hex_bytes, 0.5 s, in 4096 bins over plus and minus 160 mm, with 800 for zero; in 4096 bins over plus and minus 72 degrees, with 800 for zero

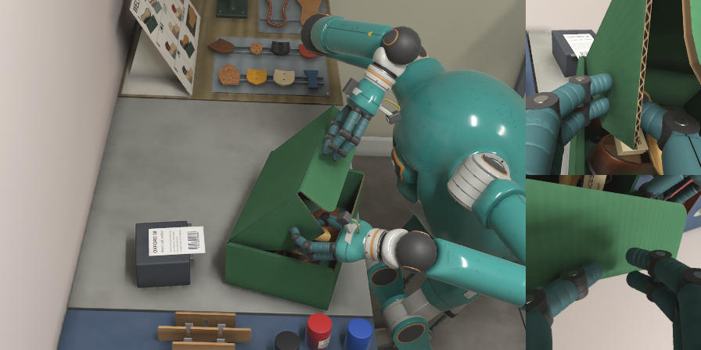R 179 928 1127, -52 74 -43, 16 -41 -90, 20, tips 0 -18 145, 12 19 147, -12 19 147. L 126 1044 1012, -82 32 48, 43 -22 88, 0, tips 0 6 146, 12 -8 146, -12 -9 146. Base. Camera 1231, 3 67 75, 100 -5 0

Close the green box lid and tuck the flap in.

62E7CD846800800800A958007F07FF800800800800800800800800800800800800FF080080080080080F7F18007EA815800800800
